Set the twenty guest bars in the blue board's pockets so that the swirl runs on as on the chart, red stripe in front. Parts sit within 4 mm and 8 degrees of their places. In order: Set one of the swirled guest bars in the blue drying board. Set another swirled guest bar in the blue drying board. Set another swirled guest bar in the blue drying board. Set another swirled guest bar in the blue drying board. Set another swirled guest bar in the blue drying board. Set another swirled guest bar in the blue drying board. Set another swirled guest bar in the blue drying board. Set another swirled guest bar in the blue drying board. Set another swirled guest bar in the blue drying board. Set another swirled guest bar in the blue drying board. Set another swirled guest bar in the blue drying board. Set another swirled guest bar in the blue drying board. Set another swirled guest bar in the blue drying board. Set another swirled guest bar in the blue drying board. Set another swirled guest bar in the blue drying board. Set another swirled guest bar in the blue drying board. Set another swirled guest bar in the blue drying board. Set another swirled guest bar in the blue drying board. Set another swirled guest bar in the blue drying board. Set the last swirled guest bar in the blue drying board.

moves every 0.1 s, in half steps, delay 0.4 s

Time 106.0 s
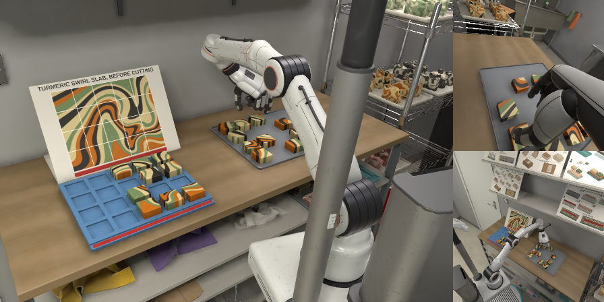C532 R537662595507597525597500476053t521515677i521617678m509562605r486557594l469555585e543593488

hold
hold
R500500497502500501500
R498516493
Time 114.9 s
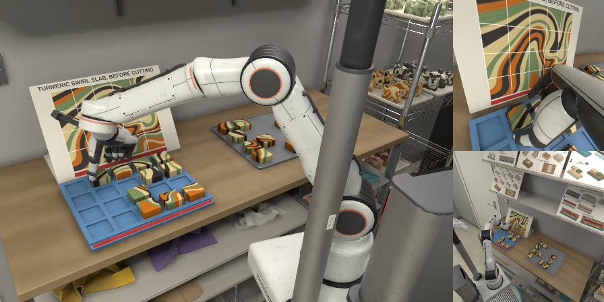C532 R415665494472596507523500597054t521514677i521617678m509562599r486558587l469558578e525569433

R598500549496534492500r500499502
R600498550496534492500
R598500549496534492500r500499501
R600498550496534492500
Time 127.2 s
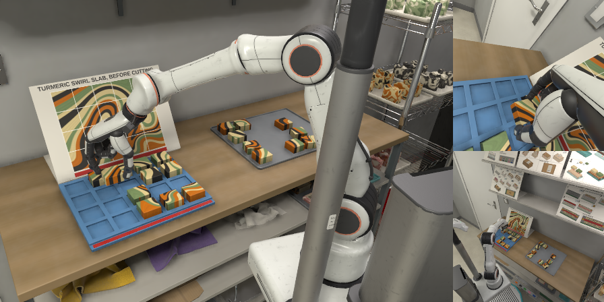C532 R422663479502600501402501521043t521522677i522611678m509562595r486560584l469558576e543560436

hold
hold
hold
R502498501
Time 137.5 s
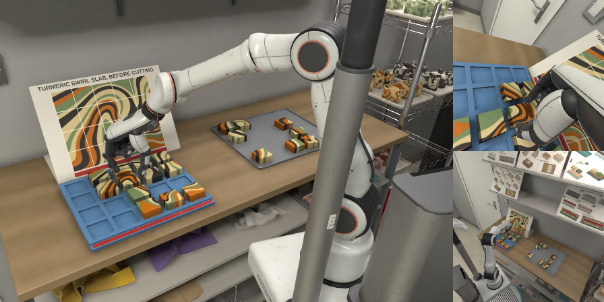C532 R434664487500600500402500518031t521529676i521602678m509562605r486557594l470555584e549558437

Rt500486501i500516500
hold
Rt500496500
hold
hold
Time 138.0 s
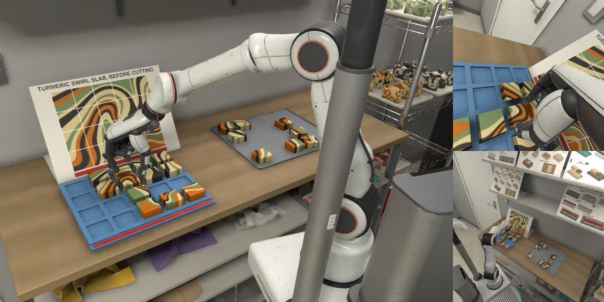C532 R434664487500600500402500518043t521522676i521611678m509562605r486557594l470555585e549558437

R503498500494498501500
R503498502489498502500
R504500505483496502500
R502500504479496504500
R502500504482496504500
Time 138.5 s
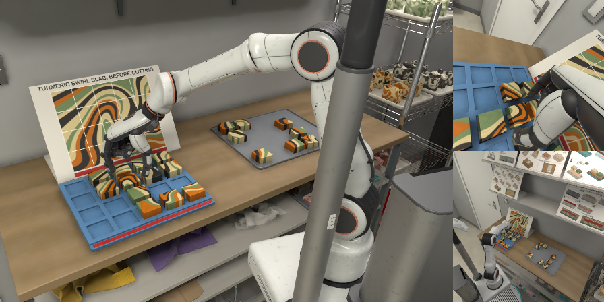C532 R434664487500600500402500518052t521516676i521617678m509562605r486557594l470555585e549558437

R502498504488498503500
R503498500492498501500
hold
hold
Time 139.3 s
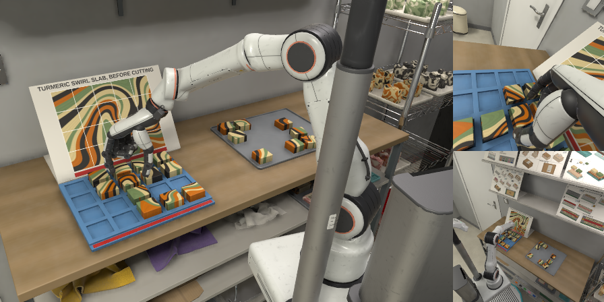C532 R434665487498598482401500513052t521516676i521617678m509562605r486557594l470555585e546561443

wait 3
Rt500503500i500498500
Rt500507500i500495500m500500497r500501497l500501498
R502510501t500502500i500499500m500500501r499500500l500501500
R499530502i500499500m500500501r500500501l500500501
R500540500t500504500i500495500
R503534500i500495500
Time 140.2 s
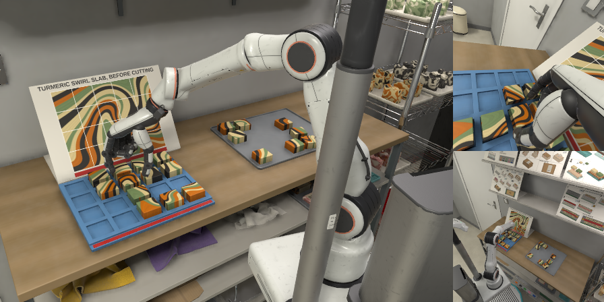C532 R434664488498598482401500513052t521517676i521617678m509562605r486557594l470555585e546561443

R503522500i500495500
R503510500t500502500i500498500r500500499
R503506500t499505500i500495500m500500496r500500496l501500497
Rm500499495l501500496
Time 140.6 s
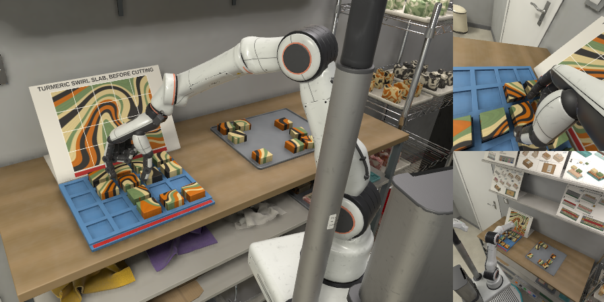C532 R434671488498598482401501513044t521522677i521611678m509562605r486557594l470556585e543562445

Ri500494499m500500495r500500496
Ri501494499m500500495r500500496l500501496
hold
R503496500t498506499i501495500m500500496r499501496l500501497
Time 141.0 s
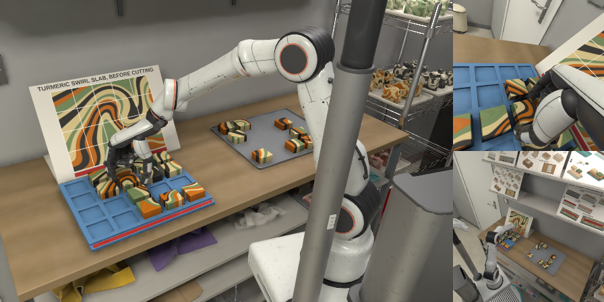C532 R434673488498598482401500513043t522522677i521611678m509562603r486557592l470556583e543562445

R503484500
R503470500502502501500m500501498r500502498l500501498
R503458500
R502460497500504500500
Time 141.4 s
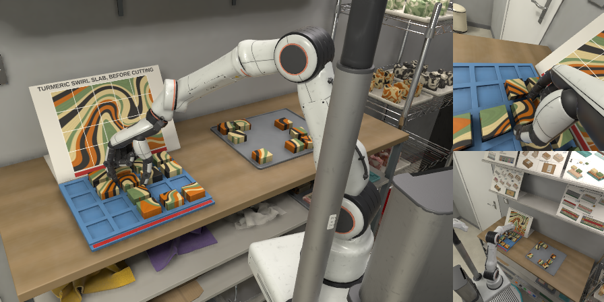C532 R434673488498598482401500513043t522522677i522610678m509562597r486557587l470557578e543562445

R504470498500506500500
R504482498500504500500
R504492498500502500500
hold
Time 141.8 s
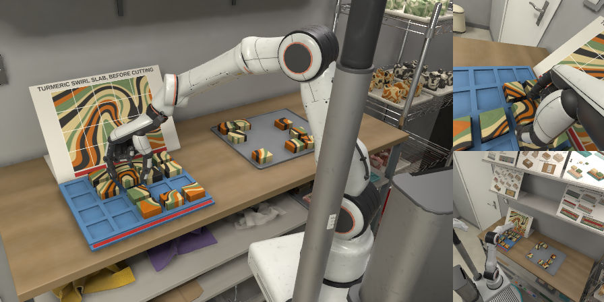C532 R434667488497599483401500515043t520522676i522611678m509563594r486559584l469558576e546561443

hold
R501518498500502500500
R501538498500504500500
R501542498
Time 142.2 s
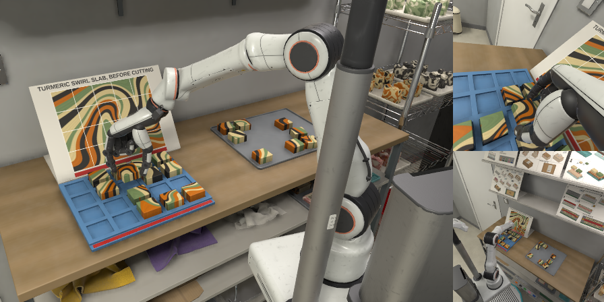C532 R434664488497598483402500518043t520522676i522611678m509563594r486559584l469558576e547560442

R502530501
R503518500t501505500r499500499
R504512498
hold
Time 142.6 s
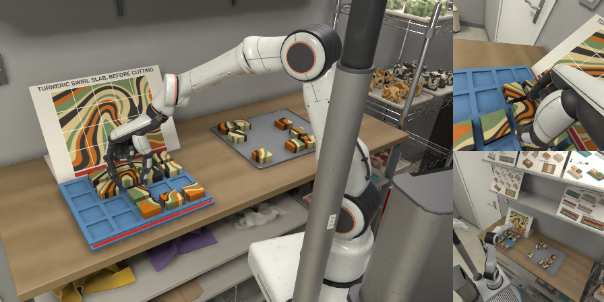C532 R434670488497598483402500519043t520522676i522611678m509563594r486559584l469558576e546561443

hold
Rt501504500i500495500
Rt500501500i500498500
Rt500499500i500501500
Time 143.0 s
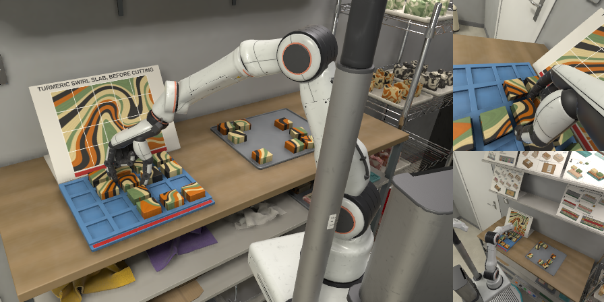C532 R434673488497598483402500519043t520522677i522611678m509563594r485559584l469558576e544562444

Rt500499500i500502500
Rt500498500i500502500
Rt500497500i500503500
Rt500497500
Rt500497500i500503500
R503498500
R502482501i500503500
R505460504500502500500t500497500i500505500m500500501r500500501l500500501
R524442518500510500500i500502500m500499506r500499503l501498503
R545438536503522500500t501499500m500499508r500500505l501498505
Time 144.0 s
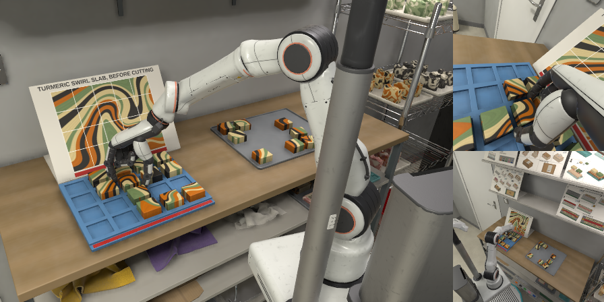C532 R434673488496598483402500519050t520518677i522614678m509563594r485559584l469558576e544562444

R568456556504534498500i500499500m500500507r500500505l501499506
R583474570504540498500m500500504r500501504
R589486574505542496500m500500503r500500503
R590492577505544496500r500499502l500500502
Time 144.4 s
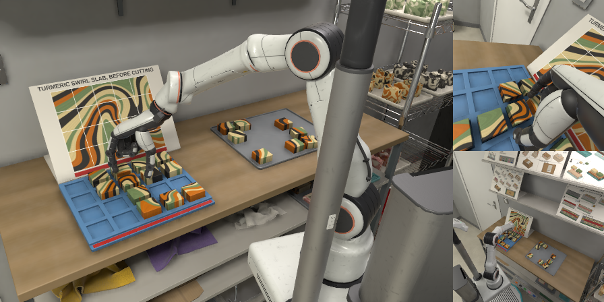C532 R439663492495599484404500528053t521515677i521618678m509562600r486558587l469556579e551558440

R587498578504544495500r500499502
R584500581505544494500r500499502
R582500584506546492500
R578498586506546492500
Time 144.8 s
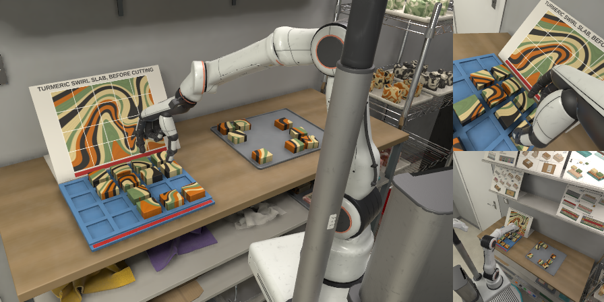C532 R457659508491599489418499557053t521516677i521617678m509562605r486558592l469556584e561555435

R574500588505544494500
R573500592505544494500
R569500594504544491500
R565498596504546491500
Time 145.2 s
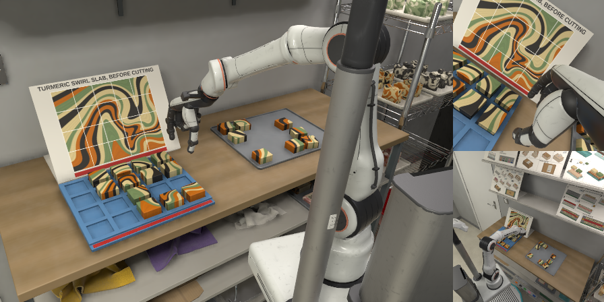C532 R474659527491599493442500581053t521516677i521617678m509562605r486557594l469556585e564555434

R563498600504546491500
R560500603504546491500
R557504603503546492500
R556508602503544492500
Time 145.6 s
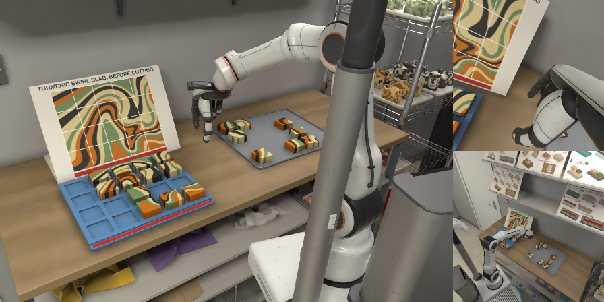C532 R489659548493600497473501596053t521516677i521617678m509562605r486557594l469556585e562556440

R552516594503540492500
R544524578503534492500
R529528552504524495500
R517528528502512497500
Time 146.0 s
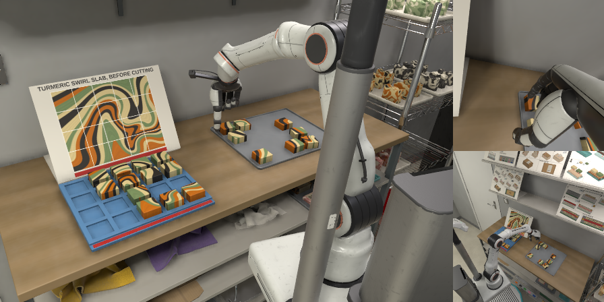C532 R502660570497600498507502600053t521516677i521617678m509562605r486557594l469556585e556561453

R508518509502504497500
hold
hold
hold
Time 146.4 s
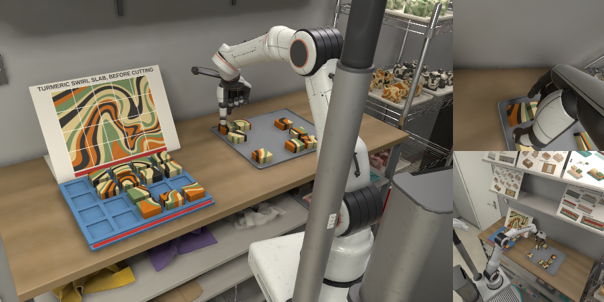C532 R509665582499600499524501597053t521516677i521617678m509562605r486557594l469556585e553566462

hold
R501500498
hold
R501500498
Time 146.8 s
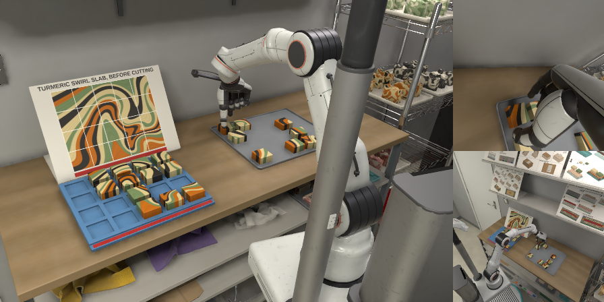C532 R509667583500600500525500597053t521516677i521617678m509562605r486557594l469556585e552567464

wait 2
R501498498
R501508498500502500500
R498524499
R498534499500502500500t500505500i500495500
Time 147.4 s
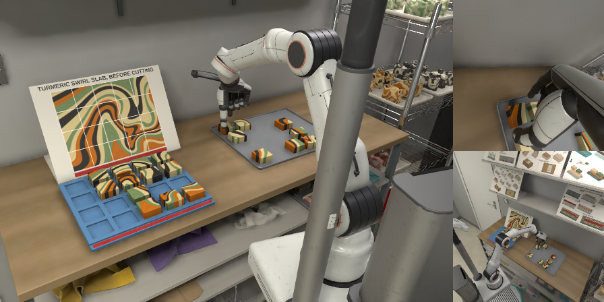C532 R509667583500600500525500597053t521516677i521617678m509562605r486557594l469556585e552567464

R501530498
R502522497t500505500i500495500
R502510497t500504500i500495500
R503502500t500504500i500495500
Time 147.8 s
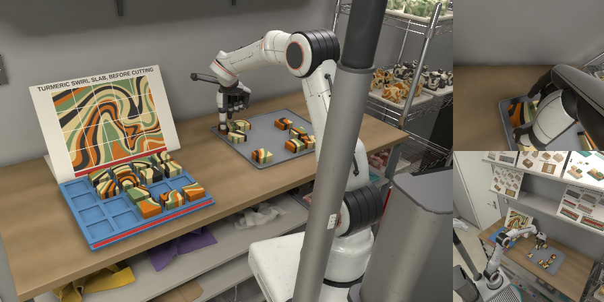C532 R508672583500600500526500596051t521517677i522616678m509562605r486557594l469556585e551568465

Rt500501500i500499500
Rt500504499i500496499m500500497r500500498l501500498
R501498498m500499495r500500496l501501496
Rt500506500i500494500r500500496
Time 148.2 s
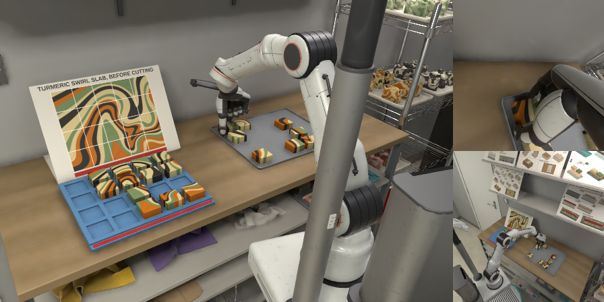C532 R509675583500600500526500596044t521521677i521611678m509562605r486557594l469556585e550569466

R501488498m500500495r500500496l501501496
R501470498m500500496r500500496l500501497
R497450490m500500496r500501496l500500497
R486436475i501495499m500501497r500501497l500500497
R472440454
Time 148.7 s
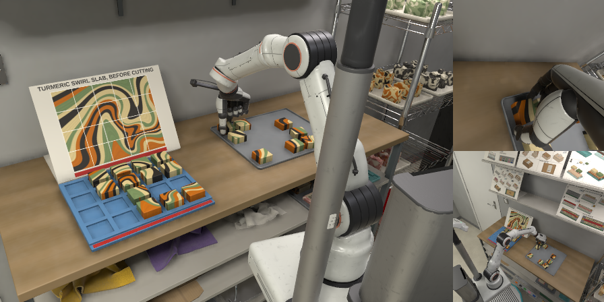C532 R509675583500600500526500596043t521522677i521610678m509561600r486557590l470557581e550569466

R456458432500498500500r500502498
R447478418
R445488414498498499500
R445494411
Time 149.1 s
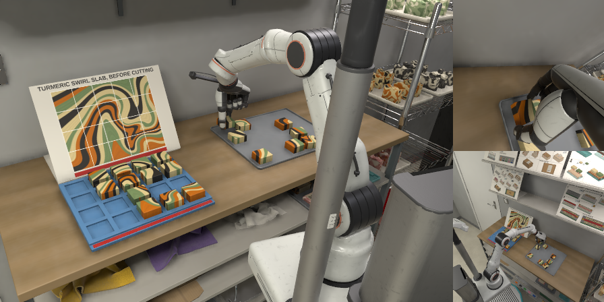C532 R506664579500600500527500596043t521522677i521610678m509562595r486558585l469557577e552565460

R445498411497496500500
R443500410
R445498411
R443498412497498500500
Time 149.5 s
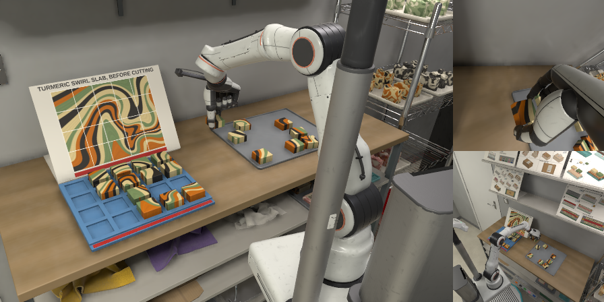C532 R495660562500600501525499597044t521522677i522610678m509562595r486560583l469557576e552561450

R443500412
R445500414497498500500
R445498411
R445498411497496500500
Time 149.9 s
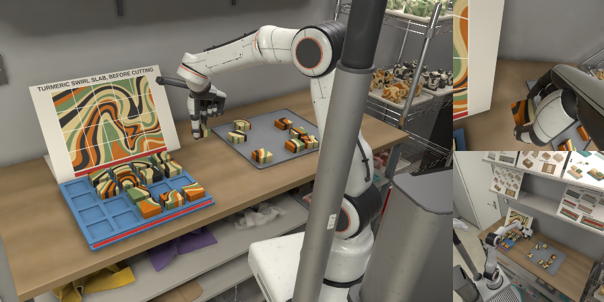C532 R482659543500600501524499597044t521522677i522610678m509562595r486560583l469557576e551559442

R446500412
R445500411497498500500
R443500412
R443500412497498500500
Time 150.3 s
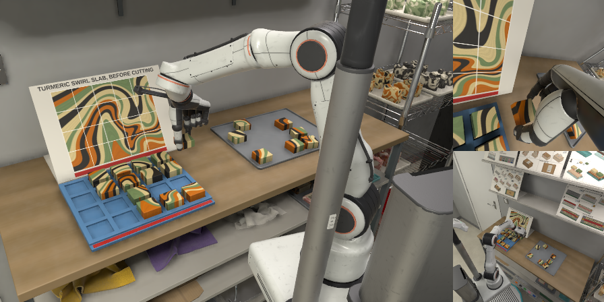C532 R471659526500600501523499597044t521522677i522610678m509562595r486560583l469557576e549559438

R443498412497496500500
R443500412
R443500412
R443502412497498500500
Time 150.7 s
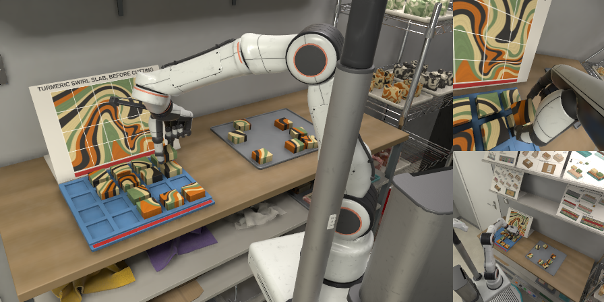C532 R457660504500600501521499598044t521522677i522610678m509562595r486560583l469557576e544559433

R444502415
R445504416499496502500
R452508424
R463512440497498500500
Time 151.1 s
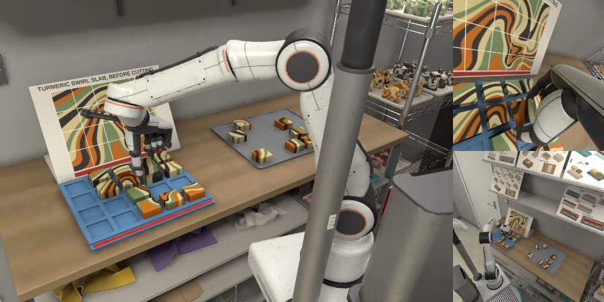C532 R444660485500600501520499598044t521522677i522610678m509562595r486560583l469557576e537562429

R474518461
R487516480
R498506493
hold
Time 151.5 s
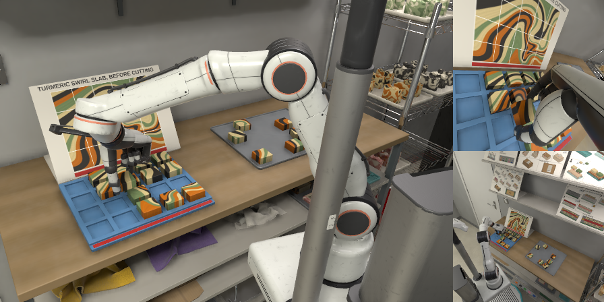C532 R432661468500600501518499598044t521522677i522610678m509562595r486560583l469557576e529566425

hold
hold
hold
hold
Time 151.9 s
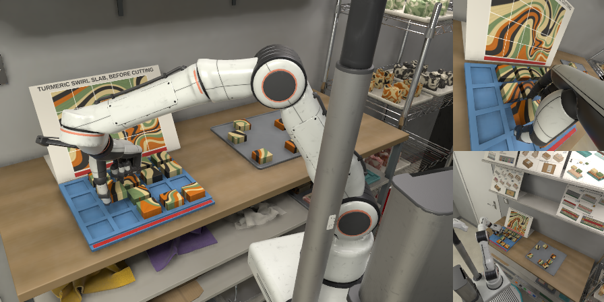C532 R430664463500600500518500598044t521522677i522610678m509562595r486560583l469557576e527567424

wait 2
R502518501
R502536501
R503540500
R503528500
R503518500
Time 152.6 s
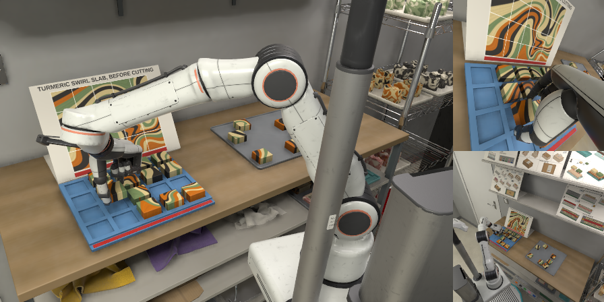C532 R430664464500600500518500598044t521522677i522610678m509562595r486560583l469557576e527567424

R503510500
hold
R503500500500502500500
hold
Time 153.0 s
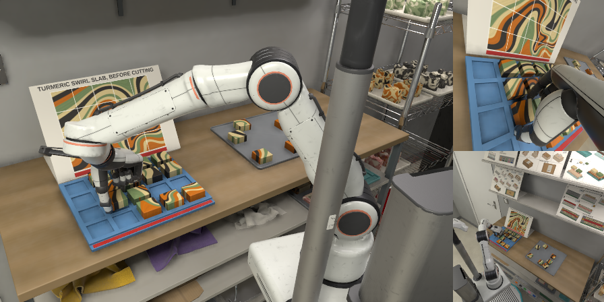C532 R430672464500600500518500598044t521522677i522610678m509562595r486560583l469557576e525569424

R503500500500500500500
Rt501504500i500496500m500500499
Rt500501500i500499500m500500499
Rt500499500i500501500m500500501
